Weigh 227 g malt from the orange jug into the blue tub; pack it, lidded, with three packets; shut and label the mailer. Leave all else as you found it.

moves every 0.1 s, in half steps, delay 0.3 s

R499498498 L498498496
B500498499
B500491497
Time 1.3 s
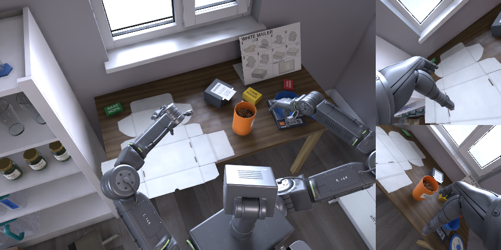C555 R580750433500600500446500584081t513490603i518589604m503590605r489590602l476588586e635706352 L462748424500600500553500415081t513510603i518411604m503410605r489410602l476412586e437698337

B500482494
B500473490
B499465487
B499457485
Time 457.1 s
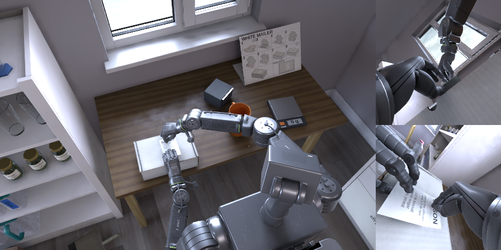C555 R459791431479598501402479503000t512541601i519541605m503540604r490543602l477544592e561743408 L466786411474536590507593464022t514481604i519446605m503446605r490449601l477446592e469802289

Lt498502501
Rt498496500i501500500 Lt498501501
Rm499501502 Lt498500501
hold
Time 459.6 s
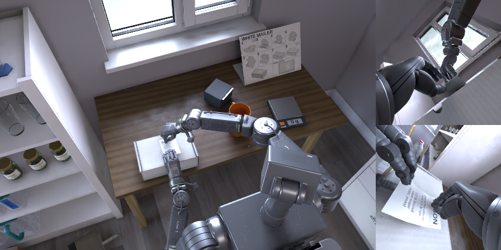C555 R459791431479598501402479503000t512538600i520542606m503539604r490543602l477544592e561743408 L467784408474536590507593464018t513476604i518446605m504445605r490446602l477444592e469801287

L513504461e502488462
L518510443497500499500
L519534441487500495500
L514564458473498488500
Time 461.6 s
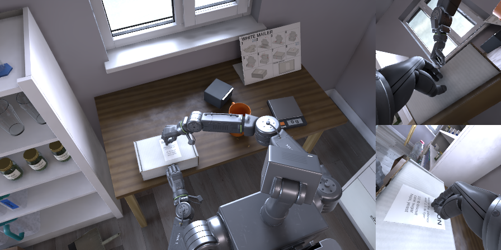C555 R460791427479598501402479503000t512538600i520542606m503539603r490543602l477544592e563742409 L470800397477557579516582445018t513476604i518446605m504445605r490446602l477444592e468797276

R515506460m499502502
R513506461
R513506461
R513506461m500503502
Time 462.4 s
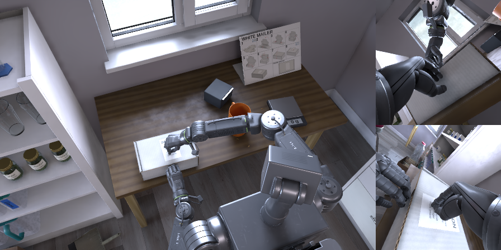C555 R464791415479598501402479503000t512538600i520542605m503539603r490543602l477544592e568737412 L470800397477557579516582445018t513476604i518446605m504445605r490446602l477444592e468797276

Re503500501
hold
hold
hold
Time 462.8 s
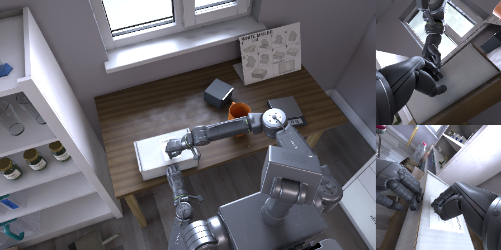C555 R465792410479598501402479503000t512538600i520542605m503539604r490543602l477544592e569735413 L470800397477557579516582445018t513476604i518446605m504445605r490446602l477444592e467797276

hold
R503474497t498494502i501505501m499507503r499505501l499504501 L504496471t500506500i500494500m500494500r500493500l500493500
R510444498500500500500t497472505i502523504m497527506r498523504l496522502 L501490445t500512500i500488500m500488500r500490500l500489500
R540414506t495451500i503543500m498548501r499545499l496540495 L467472429t500516500i500484500m500486500r500485500l500484500
R577406513t500450495i500553493m500548495r499545495l501543488e577442519 L427454433t500518500i500482500m500485500r500483500l500486499
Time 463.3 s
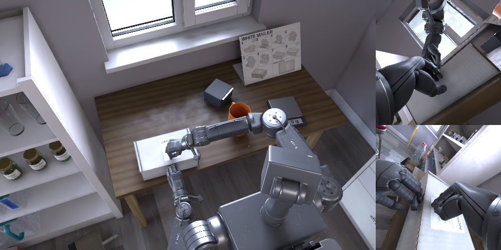C555 R465791410479598501402479503000t512537600i520542605m503539604r490543602l476544592e569734413 L470800397477557579516582445018t513476604i518445605m504445605r490445602l477444592e467797276

R612416523t501467493i500538491m502532492r502530493e613446520 L395440441t500516500i500485500m500484500r500484500l500488498
R631430530i497518494e630456514 L384434446i500490500r500489500
R640440530i497505497m502505497r501507497l502505496e641466505 L382432449l500495498
R639446528 L387434451l500497499
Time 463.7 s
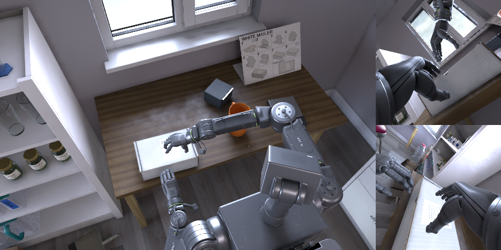C555 R473778411479598501402479503081t509488601i522587605m501589605r488588602l474587586e576728415 L462795386477557579516582445055t513494605i518426605m504428605r490427602l477426592e465790265

R618456522t501500500 L405442458
R592466517 L428456468
R555480510 L456474481
Rt502501501i499502498 L478488490
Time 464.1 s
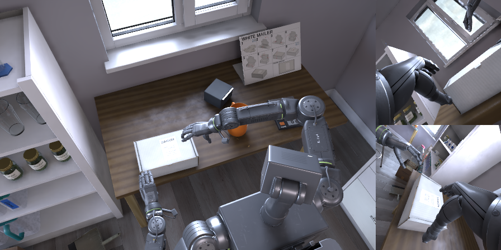C555 R495768417478598501402478503081t510480598i519595602m503597601r489598598l476595580e599721416 L442784377478558579516582445070t513502605i518419605m504419605r490419602l477420590e454774256

Ri499502498
Ri500503498
Rt501500500
hold
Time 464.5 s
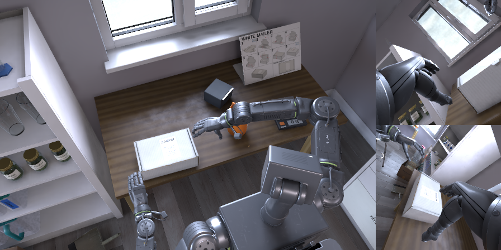C555 R504765419479598501402479503081t512481599i518594602m503598601r489598598l476595580e610721415 L435780374477557579516582445071t513502605i518419605m504419605r490419602l477419589e454769252

hold
hold
hold
hold
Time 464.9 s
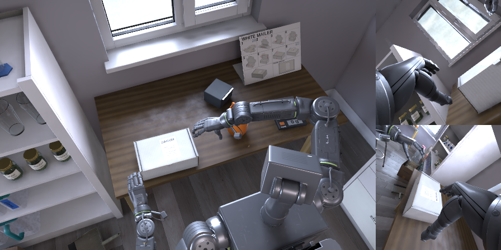C555 R504765419479598501402479503081t513481599i518594602m503598601r489598598l476595580e610720415 L435780374477557579516582445071t513502605i518419605m504419605r490419602l477419589e454770252

hold
hold
hold
hold
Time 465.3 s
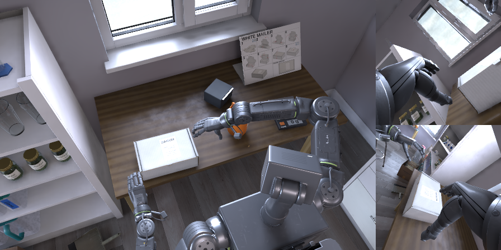C555 R504765419479598501402479503081t513481599i518594602m503598601r489598598l476595580e610720415 L435780374477557579516582445071t513502605i518419605m504419605r490419602l477419589e454770252

done
